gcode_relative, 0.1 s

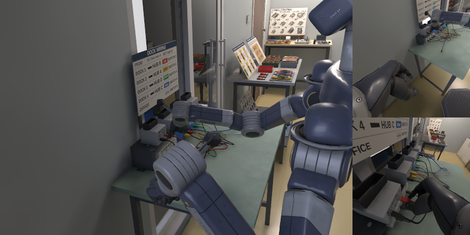R 676 -261 139, 49 -3 -87, -3 -100 2, 3, tips 15 33 125, 16 57 126, 6 45 62, -10 43 55, -22 42 51. L 363 302 273, -15 -34 -93, -91 42 -1, 15, tips 15 -26 124, 15 -68 126, 6 -43 74, -10 -40 66, -21 -39 59. Base. Camera 115 798 714, 42 -83 -38, -90 -43 -6

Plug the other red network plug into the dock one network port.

T1 G91 G1 X0.9 Y1.1 Z0.4 A0.0 B0.0 C0.0 S0.0
T1 M100 (thumb) 0.8 6.3 -4.2
T1 M100 (index) 1.0 -6.0 -5.0
T2 G91 G1 X0.0 Y0.0 Z0.0 A0.0 B0.0 C0.0 S14.5
